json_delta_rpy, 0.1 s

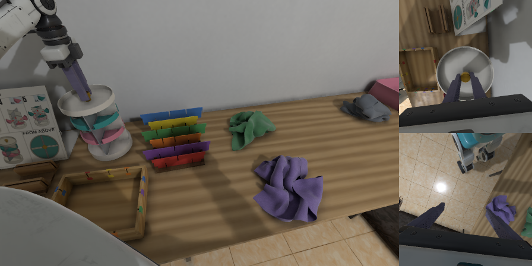R 310 -290 344, 0 0 -100, 58 81 0, 128. L 427 631 270, 1 0 -100, 76 65 0, 28. Base. Camera 144 38 583, 64 33 -69, 46 -89 0

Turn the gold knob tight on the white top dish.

{"left": {"position": {"x": 0.3, "y": 0.1, "z": 0.0}, "rotation": {"roll": 0.0, "pitch": 0.1, "yaw": -11.9}, "grip": 0.00}}
